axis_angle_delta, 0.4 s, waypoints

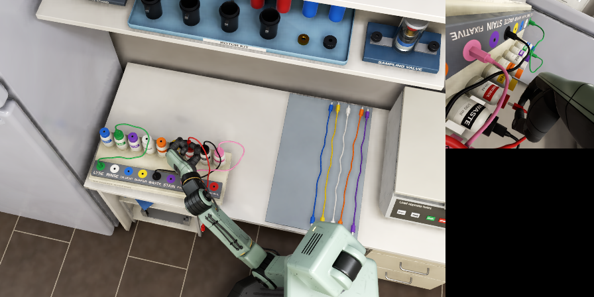R 565 397 920, 93 -28 -23, 29 96 -1, 0, tips 22 43 129, 24 68 132, 8 54 75, -13 51 67. Base. Camera -177 210 2530, 41 4 -91, 6 -100 -2

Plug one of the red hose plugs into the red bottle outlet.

position: -0.1 0.0 -0.9; rotation: 0.53 0.85 0.02 0.6; thumb: 0.2 1.5 -0.7; index: 0.4 -1.6 -1.1; middle: 0.0 0.0 0.0; ring: 0.0 0.0 0.0
base: 0.0 0.0 0.0
